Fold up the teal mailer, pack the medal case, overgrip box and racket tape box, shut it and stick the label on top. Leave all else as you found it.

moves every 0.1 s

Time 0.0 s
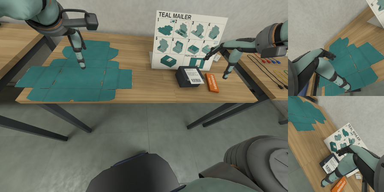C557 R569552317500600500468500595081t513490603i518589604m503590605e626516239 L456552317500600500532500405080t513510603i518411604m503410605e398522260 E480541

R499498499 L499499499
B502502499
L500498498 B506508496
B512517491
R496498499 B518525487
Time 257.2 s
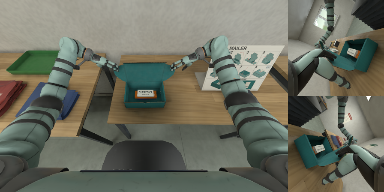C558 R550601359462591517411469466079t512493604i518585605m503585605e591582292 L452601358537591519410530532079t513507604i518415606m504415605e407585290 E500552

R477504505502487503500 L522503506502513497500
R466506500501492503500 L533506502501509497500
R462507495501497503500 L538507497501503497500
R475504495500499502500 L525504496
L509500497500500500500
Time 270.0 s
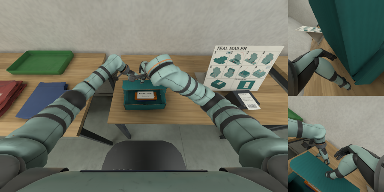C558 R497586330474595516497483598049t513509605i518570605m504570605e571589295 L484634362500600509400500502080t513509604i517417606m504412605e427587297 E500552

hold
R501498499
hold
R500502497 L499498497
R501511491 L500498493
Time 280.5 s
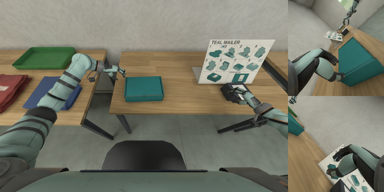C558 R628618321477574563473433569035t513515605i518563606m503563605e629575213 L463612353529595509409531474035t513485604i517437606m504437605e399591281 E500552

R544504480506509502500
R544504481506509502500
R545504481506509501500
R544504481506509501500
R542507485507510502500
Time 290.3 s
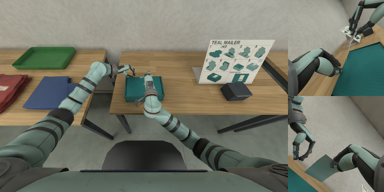C558 R504602346496550587498413550000t512535604i516542605m503545605e565621255 L482616361550586504433542439004t513469605i517452605m504452605e412599282 E500552

R500515508 L504499499
R501519507 L508500499
R502517500 L511501500
R502514493499500500500 L513502500
R501514489497500500500 L516502499
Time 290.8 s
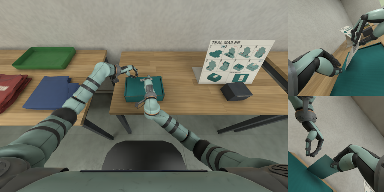C558 R504612346496551586498414551000t512535604i516542605m503545605e565622253 L487618361550586504433542439004t513469605i517452605m504452605e415600283 E500552

R501515488495500500500e502503492 L518503499
R500516489494500500500e502502493 L519504499
R501518491493500499500 L518505500
R501517492493500499500 L517505500
R501513494494500500500 L514505500
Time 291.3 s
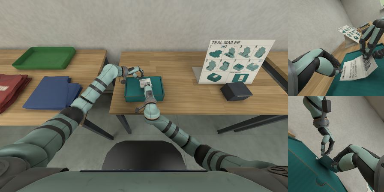C558 R504622341497561579497420561000t512535604i516542605m503545605e566623248 L497621362551586504433542439004t513469605i517452605m504452605e421601285 E500552

R500509497494500500500 L512504499
R500505499496500500500 L508502499
hold
hold
hold
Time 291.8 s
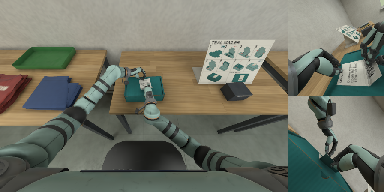C558 R504625341497564577497423564000t512535604i516542605m503545605e565623247 L499623362550586504433542439004t513469605i517452605m504452605e424601285 E500552

hold
hold
R501499499
hold
hold
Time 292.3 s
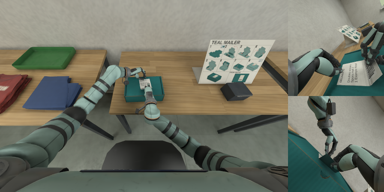C558 R504625341497564577497423564000t512535604i516543605m503545605e565623247 L499623362550586504433542439004t513469605i517452605m504452605e424601285 E500552

L500502499
L500506499
L501508499
L501507499
L501506499
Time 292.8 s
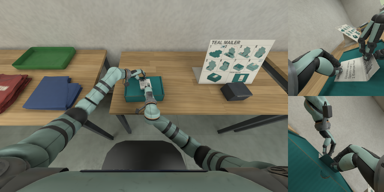C558 R504625341497564577497423564000t512535604i516543605m503545605e565623247 L499626362551586504433542439003t513468604i517452605m504452605e425602284 E500552

L501506499
L501506499t499503501
Lt498505501
Lt497507502
Lt497509502
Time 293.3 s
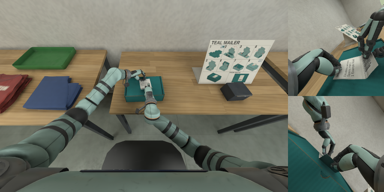C558 R505625342497564577497423564000t512535604i516543605m503545605e566623248 L499627363551586504433542439000t515464603i517452605m504453605e425602285 E500552

Rt502506498i500493497m500499499 L502503499t497510503
Rt501502499i500498499m500500499 Lt496511503
Rt500499500i500501500m500501500 Lt496511503
Rt500499500i500501500m500502500 Lt496512503
Rt500498500i500502500m500502500 Lt496513503
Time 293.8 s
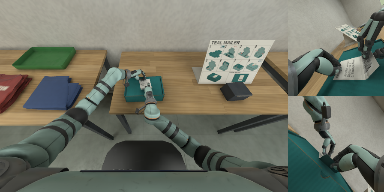C558 R504625342497564577497423564000t511533604i516544605m503546605e566623248 L499627362551586504433543439000t514465603i517452605m504453605e425602285 E500552

Rt500498500i500503500m500503500 Lt496514503
Rt501494500i499508500m500506500 Lt496515503
Rt501491500i500509500m500506501 Lt495515503
Rt502491500i501507500 Lt495516503
Rt502493499 Lt495517503
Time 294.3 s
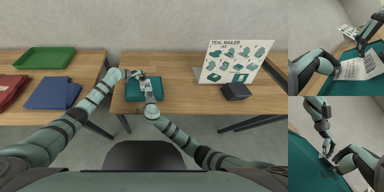C558 R504625342497564577497423564017t512524604i517553605m503553606e565623248 L499627362551586504433543439001t513466603i517452605m504453605e425602285 E500552

Lt495518503
Rt502497500
Lt495519503
Rt502499501
R500499499 Lt495520503
R500499499
R500496497t502500501 Lt495521503
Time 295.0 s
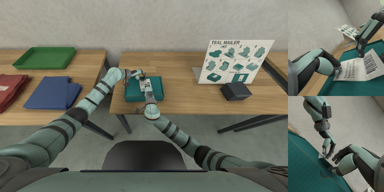C558 R504625342497564577497423564018t513522604i517554605m503553606e565624248 L500626363551586505433543439001t513466604i517452605m504453605e425602285 E500552

R500493494
R500489488t501501500 Lt495522503
R501487484t499503500 Lt494522502
R501488484
R501489489499500500500 Lt495523502
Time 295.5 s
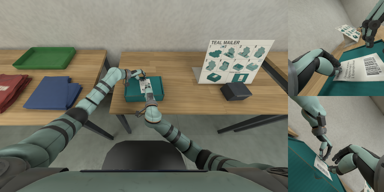C558 R505620335497564577497423564017t513524605i517554605m503553606e566624243 L500626363551586505433543439002t512467604i517452605m504453605e425602285 E500552

R505491505495500500500e501499508
R508494522492500499500e500496522 Lt495523503
R504499530488500499500e499492533 Lt495524503
R500502531486500500500e499488540
R498504529486500499500e501485542 Lt495523502
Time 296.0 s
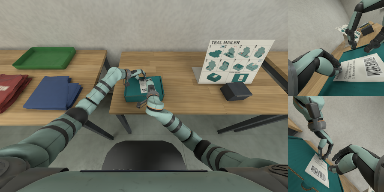C558 R507619345497576564497436576016t513525605i517554605m503553606e566621256 L500626363551586505433543439003t513468604i517452605m504453605e425602285 E500552

R497506527488500499500e501484539
R497510522492500500500e500487527
R498512516 Lt495523502
R499511508
R499510501 Lt495523503
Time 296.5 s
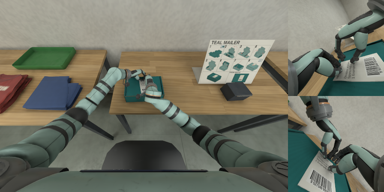C558 R506625356498584555497445584016t513525605i517554605m503553606e566616268 L500626362551586505433543439003t513468603i517452605m504453605e425602285 E500552

R500506495
R501504491t500497500
R502502489t500493501
R502501488t499491502 Lt496523503
R502501487t499490502
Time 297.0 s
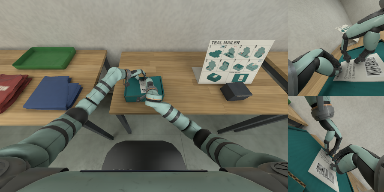C558 R506626351497584555497445584010t513531603i517554605m503553606e567618264 L500626363551586505433543439003t513468604i517452605m504453605e425602285 E500552

R502501487t499489502 Lt496523502
R502501487t499488502e504503493
R502502488t499487503
R501502487t499487503
R501502488t498485503
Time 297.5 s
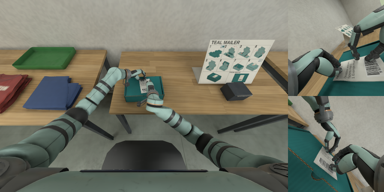C558 R507626344497584555497445584010t513531603i517554605m503553606e569620259 L500626363551586505433543439003t513468603i517452605m504453605e425602285 E500552

R501502492t498484503
Rt498484503
Rt498483503
Rt498481502
R501500499t498479502i500502500m501502500 L498503499t497528502i500496500m500495500
R502488495t498471501i500507500m501508500 L489492497t497535501i500490500m500490500
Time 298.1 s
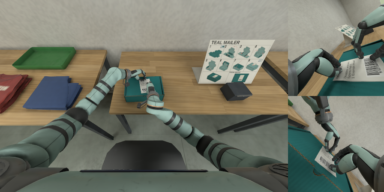C558 R507626343497584555497445584014t513528604i517554605m503554606e569620258 L500626363551586505433543439005t513469604i517451605m504452605e425602285 E500552

R505475491500498499500t498465498i500513500m500513499 L478480495501499501500t497542498i500485500m500486500
R512469487501493500500t499471496i500512500m500512500e521496500 L470475487504497502500t498538494i500484500m500485500
R521470483501488500500t501499499m500508500e539491500 L467474478506495503500t501509498m500489500
R526472481502486500500t501512501e548487498 L467477473507493504500t503486501
R528475481502485501500t501516502e551482497 L467479472508493504500t503480503m500497500e469505469
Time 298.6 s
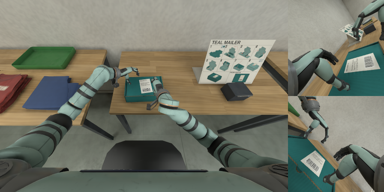C558 R515612335489583555483444581054t512501604i517567605m504567606e583617256 L484615355546588516436544437060t512506603i517433605m504434605e408602276 E500552

R528475482501485501500e553476497 L466479472508493504500t502484501
R525477484501486500500e550472497 L466480473508493504500t500492500
R515486490501492500500e532480498 L465481473508493504500
R505494496e511492499 L468481475508493504500
R500498499500499500500e502499500 L480488484505496503500
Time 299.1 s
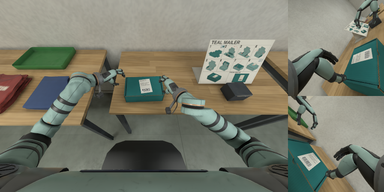C558 R525603329478582553469443576045t513510605i517568605m504568606e603607255 L464604341535587535441550436045t513490605i517433605m504432605e393603258 E500552

hold
hold
hold
hold
hold
